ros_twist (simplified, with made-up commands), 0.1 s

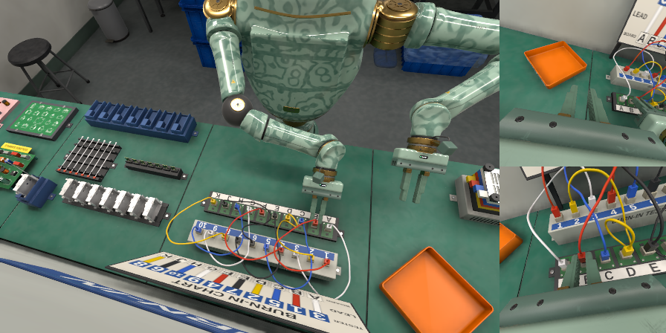R 525 147 58, 81 1 -59, 1 -100 -1, 13. L 456 362 171, 82 0 -58, 0 -100 0, 21. Base. Camera 812 88 818, -47 -21 -86, -26 96 -9

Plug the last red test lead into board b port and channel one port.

right_twist: {linear: {x: -0.002, y: -0.003, z: -0.041}, angular: {x: 0.00, y: 0.07, z: 0.00}}
right_gripper: {position: 0.000}
left_twist: {linear: {x: 0.000, y: 0.000, z: 0.000}, angular: {x: 0.00, y: 0.00, z: 0.00}}
left_gripper: {position: 0.021}
cmd_vel: {linear: {x: 0.000, y: 0.000}, angular: {z: 0.00}}
